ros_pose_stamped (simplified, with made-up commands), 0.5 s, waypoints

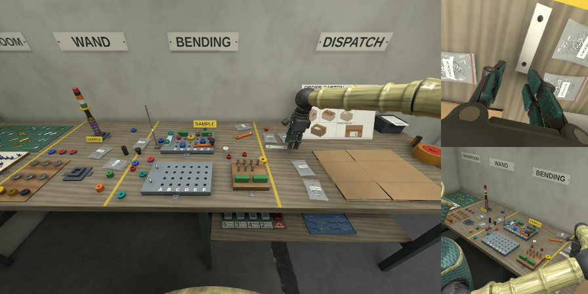R 862 -266 833, 1 0 -100, 100 3 1, 42. Base. Head 7 37. Camera 137 10 1322, 79 10 -60, 12 -99 0
pose: {position: {x: 0.8619, y: -0.2661, z: 0.8334}, orientation: {x: 0.697, y: 0.717, z: 0.005, w: 0.001}}
gripper: {position: 0.0419}
base: {forward: 0.0000, left: 0.0000, turn_left: 0.000}
head: {pan: 0.121, tilt: 0.644}

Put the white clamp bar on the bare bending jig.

pose: {position: {x: 0.8664, y: -0.2432, z: 0.8254}, orientation: {x: 0.700, y: 0.714, z: 0.004, w: 0.001}}
